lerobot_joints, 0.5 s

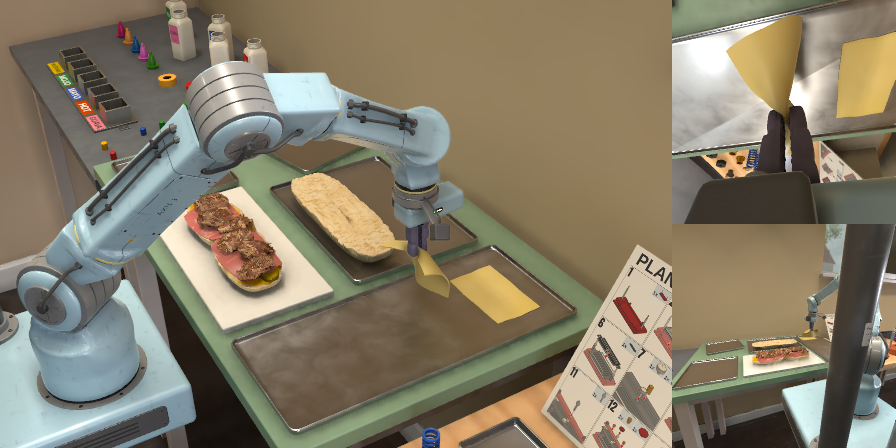R joints 49 41 51 98 -55 69 -96, 563 -141 997, 1 0 -100, 100 4 1, 5. Torso joints 525. Base. Camera -65 -1098 1787, 38 75 -55, 88 -48 -4
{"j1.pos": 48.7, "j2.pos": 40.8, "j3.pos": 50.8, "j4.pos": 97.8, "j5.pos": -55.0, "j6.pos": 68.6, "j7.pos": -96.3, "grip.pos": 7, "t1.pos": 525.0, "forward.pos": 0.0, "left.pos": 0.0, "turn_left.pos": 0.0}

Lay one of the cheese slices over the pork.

{"j1.pos": 49.2, "j2.pos": 36.8, "j3.pos": 54.8, "j4.pos": 103.2, "j5.pos": -53.7, "j6.pos": 65.7, "j7.pos": -90.2, "grip.pos": 9, "t1.pos": 525.3, "forward.pos": 0.0, "left.pos": -0.2, "turn_left.pos": 0.0}
